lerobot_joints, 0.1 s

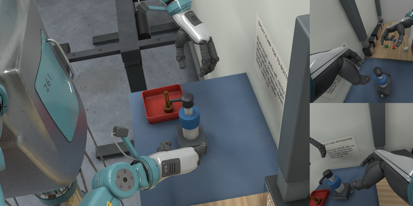R joints 8 62 -43 135 5 -35 116, 378 -141 207, 22 79 -57, 96 -27 0, 40, tips 15 9 125, 15 84 125, 6 44 74. L joints 63 41 -66 108 75 -57 22, 435 54 256, -17 -26 -95, -71 70 -7, 44, tips 15 -17 124, 21 -77 125, 4 -77 125. Torso joints 525. Camera 337 -719 955, -1 70 -72, 98 -12 -13
{"right_j1.pos": 8.1, "right_j2.pos": 62.4, "right_j3.pos": -42.6, "right_j4.pos": 134.6, "right_j5.pos": 4.9, "right_j6.pos": -35.3, "right_j7.pos": 116.0, "right_grip.pos": 42, "right_thumb_x.pos": 15.4, "right_thumb_y.pos": 9.0, "right_thumb_z.pos": 124.8, "right_index_x.pos": 15.3, "right_index_y.pos": 84.0, "right_index_z.pos": 125.5, "right_middle_x.pos": 6.2, "right_middle_y.pos": 43.9, "right_middle_z.pos": 74.0, "left_j1.pos": 63.4, "left_j2.pos": 40.6, "left_j3.pos": -66.1, "left_j4.pos": 108.3, "left_j5.pos": 75.0, "left_j6.pos": -57.0, "left_j7.pos": 21.7, "left_grip.pos": 46, "left_thumb_x.pos": 15.3, "left_thumb_y.pos": -17.1, "left_thumb_z.pos": 124.3, "left_index_x.pos": 21.1, "left_index_y.pos": -76.5, "left_index_z.pos": 125.5, "left_middle_x.pos": 3.6, "left_middle_y.pos": -76.6, "left_middle_z.pos": 125.2, "t1.pos": 525.1}

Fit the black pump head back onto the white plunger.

{"right_j1.pos": 8.1, "right_j2.pos": 62.4, "right_j3.pos": -42.6, "right_j4.pos": 134.5, "right_j5.pos": 4.9, "right_j6.pos": -35.1, "right_j7.pos": 116.0, "right_grip.pos": 42, "right_thumb_x.pos": 15.5, "right_thumb_y.pos": 8.9, "right_thumb_z.pos": 124.8, "right_index_x.pos": 15.4, "right_index_y.pos": 84.3, "right_index_z.pos": 125.5, "right_middle_x.pos": 6.1, "right_middle_y.pos": 44.0, "right_middle_z.pos": 74.1, "left_j1.pos": 59.7, "left_j2.pos": 43.8, "left_j3.pos": -62.6, "left_j4.pos": 103.3, "left_j5.pos": 83.4, "left_j6.pos": -52.8, "left_j7.pos": 17.6, "left_grip.pos": 47, "left_thumb_x.pos": 15.4, "left_thumb_y.pos": -16.7, "left_thumb_z.pos": 124.3, "left_index_x.pos": 21.1, "left_index_y.pos": -77.2, "left_index_z.pos": 125.4, "left_middle_x.pos": 3.7, "left_middle_y.pos": -76.8, "left_middle_z.pos": 125.1, "t1.pos": 525.1}
